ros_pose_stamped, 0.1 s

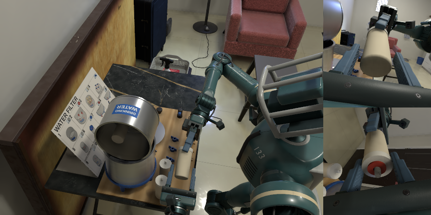R 351 36 1028, 20 92 -32, -1 33 94, 49. L 350 102 1005, 1 -98 20, -100 -1 0, 62. Base. Camera 333 682 1836, 12 -72 -69, -98 -20 3
right_pose: {position: {x: 0.3508, y: 0.0355, z: 1.0279}, orientation: {x: 0.054, y: 0.812, z: 0.575, w: 0.086}}
right_gripper: {position: 0.0489}
left_pose: {position: {x: 0.3496, y: 0.1016, z: 1.0054}, orientation: {x: 0.448, y: -0.445, z: 0.549, w: 0.546}}
left_gripper: {position: 0.0622}
base: {forward: 0.0000, left: 0.0000, turn_left: 0.000}

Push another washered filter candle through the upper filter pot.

right_pose: {position: {x: 0.3508, y: 0.0354, z: 1.0284}, orientation: {x: 0.054, y: 0.811, z: 0.576, w: 0.086}}
right_gripper: {position: 0.0395}
left_pose: {position: {x: 0.3498, y: 0.1015, z: 1.0052}, orientation: {x: 0.449, y: -0.445, z: 0.549, w: 0.546}}
left_gripper: {position: 0.0222}
base: {forward: 0.0001, left: -0.0001, turn_left: 0.000}
